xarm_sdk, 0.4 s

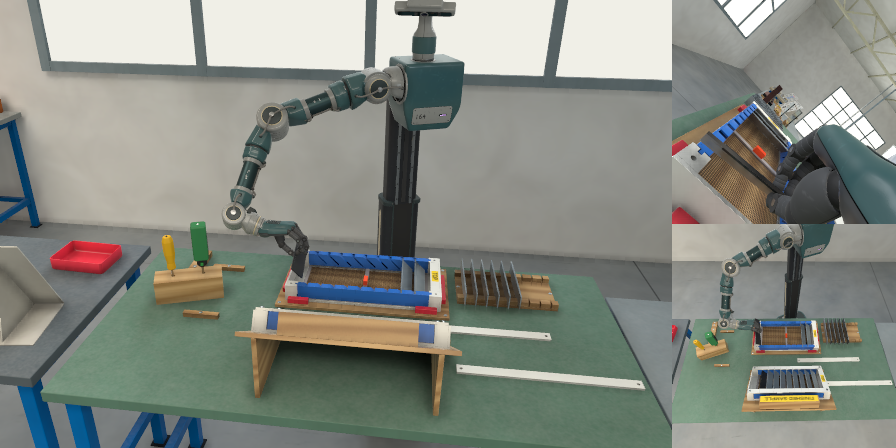R 315 -469 104, 32 46 -83, 19 83 53, 0, tips 16 31 125, 20 42 115, 5 43 113, -12 68 121, -28 70 109. Base. Camera 1807 -748 926, -87 23 -43, 25 97 0
arm.set_servo_cartesian([315.0, -468.7, 104.1, 147.2, 10.2, 160.7])
arm.set_gripper_position(0)
arm.move_thumb(16.3, 30.5, 124.6)
arm.move_index(20.4, 42.4, 114.5)
arm.move_middle(4.8, 42.7, 113.2)
arm.move_ring(-12.2, 68.3, 121.4)
arm.move_little(-27.8, 69.8, 109.1)
base.move(0.0, 0.0, 0.0)

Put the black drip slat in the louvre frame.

arm.set_servo_cartesian([322.8, -461.9, 99.4, 147.9, 11.4, 153.6])
arm.move_thumb(18.0, 53.1, 117.1)
arm.move_index(19.1, 32.2, 106.8)
arm.move_middle(6.0, 38.4, 110.4)
arm.move_ring(-12.3, 68.3, 121.7)
arm.move_little(-27.7, 69.7, 109.0)
base.move(0.0, -0.1, 0.0)
